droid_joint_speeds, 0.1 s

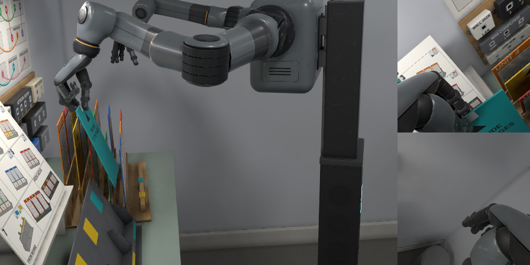R joints 58 61 -34 61 -127 71 -149, 722 -394 357, 0 0 -100, 91 -42 0, 96, tips 17 -13 122, 29 106 123, 6 107 125, -18 107 121. L joints 17 85 -9 125 70 -86 61, 507 355 370, -21 -9 -97, -91 -34 23, 0, tips 16 -40 123, 24 -53 125, 6 -54 124, -14 -43 56. Torso joints 768. Base. Camera -176 1571 689, 29 -92 -28, -96 -29 -4

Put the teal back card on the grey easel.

[-0.02, 0.02, 0.01, 0.03, 0.01, 0.00, 0.01, 0.00, 0.000, 0.000, 0.000, 0.000, 0.000, 0.000, 0.000, 0.000, 0.000, 0.000, 0.000, 0.000, -0.06, -0.17, -0.27, -0.38, -0.11, 0.20, -0.29, 1.00, 0.000, 0.000, 0.000, 0.000, 0.000, 0.000, 0.000, 0.000, 0.000, 0.000, 0.000, 0.000, 0.000, 0.000, 0.000, 0.00]
